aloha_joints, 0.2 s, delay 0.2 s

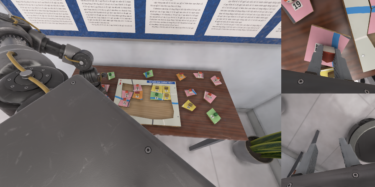R joints 96 71 -123 108 -63 -6 -141, 400 -497 882, 1 0 -100, -100 6 -1, 44. L joints 76 86 -119 130 -55 -27 -53, 233 472 836, 0 0 -100, 2 -100 0, 21. Torso joints 788. Base. Head 40 57. Camera 103 45 1470, 41 35 -84, 64 -77 0
[1.333, 1.506, -2.083, 2.267, -0.958, -0.468, -0.933, 0.19, 1.681, 1.231, -2.144, 1.881, -1.106, -0.105, -2.469, 0.40, 0.788, 0.000, 0.000, 0.000, 0.699, 0.999]

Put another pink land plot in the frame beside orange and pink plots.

[1.424, 1.318, -2.038, 2.345, -1.134, -0.445, 0.089, 0.12, 1.685, 1.233, -2.143, 1.884, -1.110, -0.104, -2.469, 0.40, 0.786, 0.000, 0.000, 0.000, 0.699, 0.999]
